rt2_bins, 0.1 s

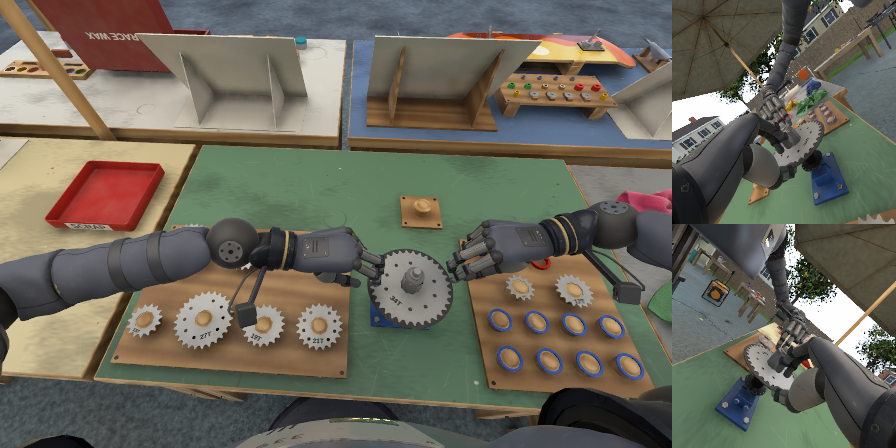R 331 -240 146, 1 57 -82, -3 82 57, 20, tips 15 29 124, 24 64 125, 6 64 124, -10 42 57, -22 41 52. L 334 -71 147, -2 -56 -83, 6 83 -56, 21, tips 15 -28 124, 24 -64 125, 6 -64 124, -10 -41 59, -22 -41 54. Base. Head -5 55. Camera 122 -6 621, 57 -5 -82, -8 -100 0

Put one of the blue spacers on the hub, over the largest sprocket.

0 128 126 129 128 128 128 197 128 128 128 127 129 127 128 128 128 128 128 129 128 128 128 128 130 129 128 128 128 198 128 128 128 128 128 129 128 128 128 128 128 128 128 128 128 128 128 128 128 128
